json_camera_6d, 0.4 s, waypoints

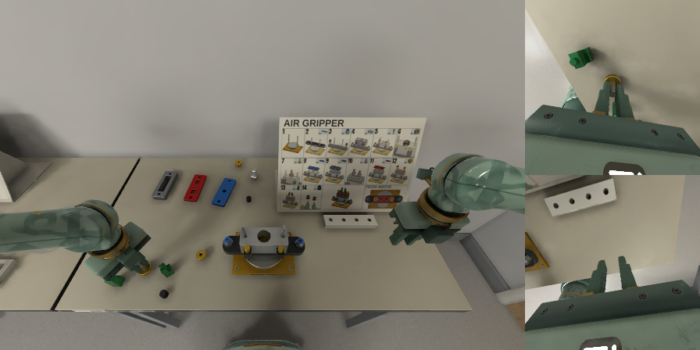R 321 147 473, 0 67 74, 100 -1 0, 23. L -314 229 526, 0 67 74, 50 -65 58, 11. Base. Head 0 48. Camera 592, 0 -67 -74
{"right": {"position": [0.321, 0.147, 0.473], "rotation": [-0.008, -0.744, 0.668, 1.000, -0.006, 0.005], "gripper": 0.023}, "left": {"position": [-0.314, 0.229, 0.526], "rotation": [-0.866, -0.370, 0.337, 0.501, -0.646, 0.576], "gripper": 0.011}, "base": [0.000, 0.000, 0.000], "head": [-0.001, 0.837]}

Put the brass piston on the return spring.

{"right": {"position": [0.321, 0.147, 0.473], "rotation": [-0.008, -0.744, 0.668, 1.000, -0.006, 0.005], "gripper": 0.023}, "left": {"position": [-0.294, 0.165, 0.494], "rotation": [-0.866, -0.369, 0.337, 0.500, -0.646, 0.577], "gripper": 0.000}, "base": [0.000, 0.000, 0.000], "head": [-0.001, 0.837]}
